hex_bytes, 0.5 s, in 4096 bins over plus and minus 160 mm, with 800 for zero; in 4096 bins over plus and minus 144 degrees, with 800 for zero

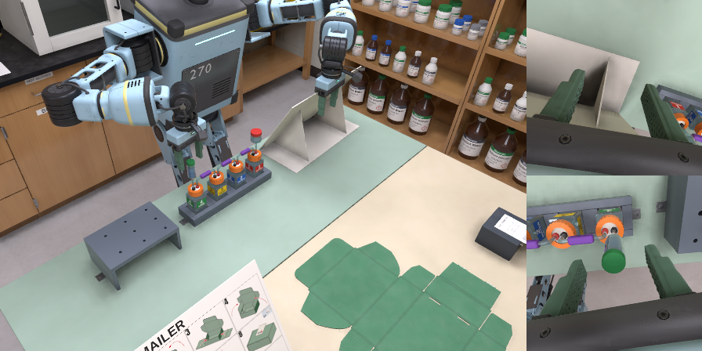R -203 813 1011, 0 100 0, -62 0 -79, 65. L 227 783 1262, 0 100 0, -62 0 -78, 62. Base. Camera 1044, 1 65 76, 100 -2 0

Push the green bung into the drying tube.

622A8653B8008018075E38008008008008008006ED800800800
